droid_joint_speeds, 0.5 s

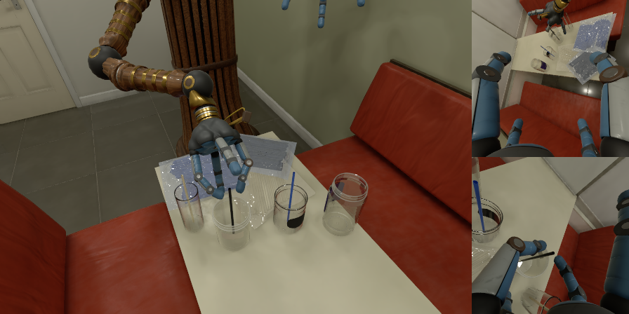R joints 44 63 -80 84 22 -56 141, 988 -298 952, 81 -6 -58, -8 -100 0, 30, tips 0 -24 179, 145 0 158, 0 25 179, -146 0 158. L joints 58 75 -57 132 -105 84 -66, 654 167 1232, 58 -43 -69, -64 -77 -6, 195, tips 0 110 179, 110 0 179, 0 -110 179, -110 0 179. Torso joints 309. Camera 1419 -443 1461, -70 27 -67, 40 91 -5

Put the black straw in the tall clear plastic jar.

[0.01, -0.01, 0.00, 0.01, 0.00, 0.00, 0.00, 0.95, 0.000, 0.021, -0.001, 0.000, 0.000, 0.000, 0.000, -0.020, 0.000, 0.000, 0.000, 0.000, 0.00, 0.00, 0.00, 0.00, 0.00, 0.00, 0.00, 0.00, 0.000, 0.000, 0.000, 0.000, 0.000, 0.000, 0.000, 0.000, 0.000, 0.000, 0.000, 0.000, 0.000]
